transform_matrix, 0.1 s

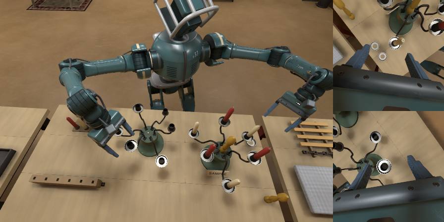R 485 -356 313, 30 31 -90, 72 -70 0, 85. L 547 277 291, 17 -40 -90, -91 -40 1, 85. Base. Camera 734 -268 846, -54 16 -83, 27 96 1
right matrix: 0.631 0.717 0.296 0.485 0.648 -0.697 0.307 -0.356 0.427 -0.002 -0.904 0.313; gripper: 0.085
left matrix: 0.366 -0.915 0.172 0.547 -0.822 -0.404 -0.402 0.277 0.437 0.006 -0.899 0.291; gripper: 0.085
base: 0.000 0.000 0.000

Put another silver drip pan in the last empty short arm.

left matrix: 0.395 -0.900 0.184 0.578 -0.814 -0.436 -0.385 0.291 0.426 0.002 -0.905 0.235
